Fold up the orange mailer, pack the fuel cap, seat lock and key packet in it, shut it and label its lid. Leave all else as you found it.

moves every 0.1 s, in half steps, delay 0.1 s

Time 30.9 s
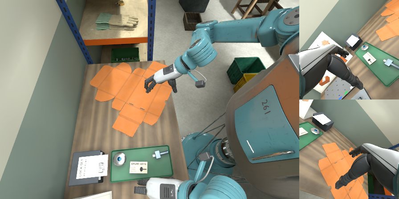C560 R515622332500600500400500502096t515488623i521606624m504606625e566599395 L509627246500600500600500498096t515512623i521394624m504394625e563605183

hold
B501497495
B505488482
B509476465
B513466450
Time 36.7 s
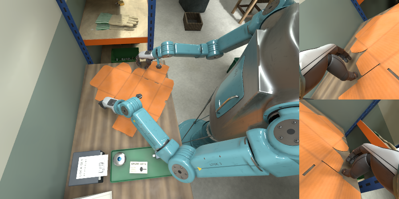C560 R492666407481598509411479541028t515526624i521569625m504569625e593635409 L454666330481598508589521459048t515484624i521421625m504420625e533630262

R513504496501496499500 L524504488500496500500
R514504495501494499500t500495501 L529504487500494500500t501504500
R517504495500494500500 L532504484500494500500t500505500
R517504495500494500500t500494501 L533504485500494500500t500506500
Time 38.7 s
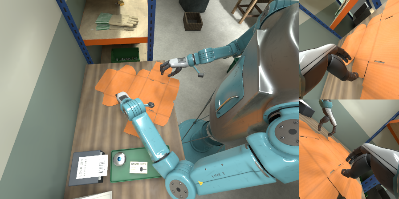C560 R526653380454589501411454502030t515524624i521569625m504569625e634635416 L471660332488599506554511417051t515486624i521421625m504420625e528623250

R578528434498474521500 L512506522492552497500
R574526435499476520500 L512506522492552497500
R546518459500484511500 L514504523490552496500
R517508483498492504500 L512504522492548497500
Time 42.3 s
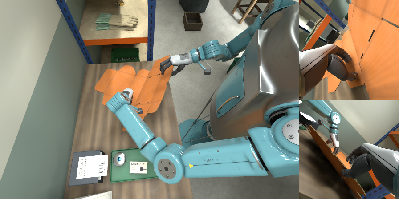C560 R524635366456590497411455496031t515523625i521569625m504569625e612639410 L476666340495600502492501400050t515486624i521422626m504420625e519616262

R433460525500510489500 Lt498498500
R441472523500508492500t500503499
R454480519499506493500
R469488513500504494500t501503499
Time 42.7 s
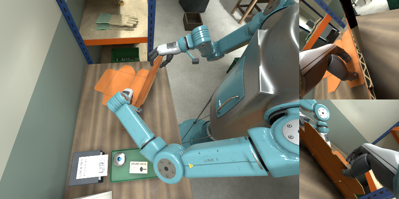C560 R509625372465594501406465503030t514524625i521569625m504569625e592635407 L475666340494600501492501400050t516485624i521421625m504420625e519616262

R480496508
R501504499
R524512491500498506500 Lt497499501
R549524484500494508500
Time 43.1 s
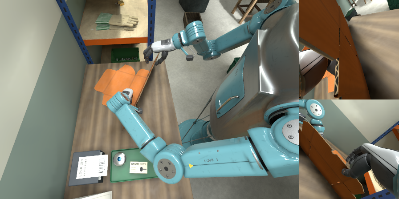C560 R506623373467595502406467504029t515525624i521569625m504569625e587633406 L475666340494600501492501400050t516485624i521421625m504420625e519616262

R564534478500490511500t500501500
R571548474500488514500e608522518 Lt497500500
R571558474500488514500e623514522
R567566475500488514500t500500501e625504519 Li500497500
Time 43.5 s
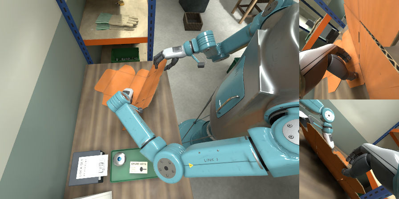C560 R518630369459591499409459499028t515526624i521569625m504569625e605638409 L476666340494600500492500400051t515485625i521419625m504420625e519616262

R559570477500488514500e621494514 L502514496
R546568481498490513500t500499500e603486510 L507488496t497500499i500498500
R534562487498490510500 L516462499499504499500i501499501
R527554491500492508500 L538456508500508497500t501501499i500502500
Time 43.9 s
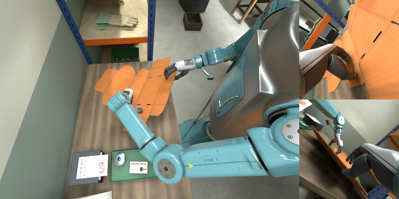C560 R530642364451587496413451492029t515525625i521569625m504569625e629637412 L476666340495600500492500400051t514485625i521418625m504420625e519616261

R521548493500494508500t500499500 L562474513500512497500t502501500i500503500
R514542495498494507500 L577492518500514494500
R510538496498494507500 L576502519499516493500
R509536497500496506500 L563520517499512496500t501500500
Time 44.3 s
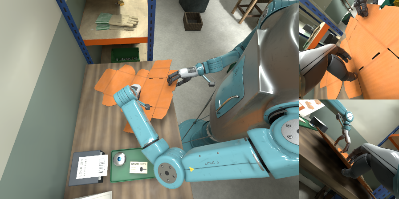C560 R535654362446584492417445488030t515525624i521569625m504569625e640635412 L488659342497600500484500401051t514486624i521420626m504420625e520617259

R507534499498496504500 L548538513500508497500
R504524499 L527538505500504497500
L508530500
L501528499
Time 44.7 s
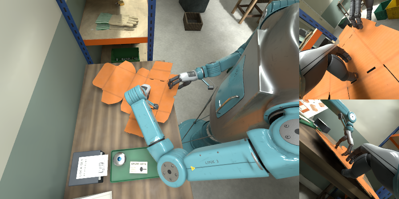C560 R537660362443582490420442486031t515523625i521569625m504569625e644634410 L498664345499600500478500402051t515486624i521421625m504420625e523620259

Rt500503499 L501530499
L502528496
Rt500505499 L502522496t500498500
Rt500506499
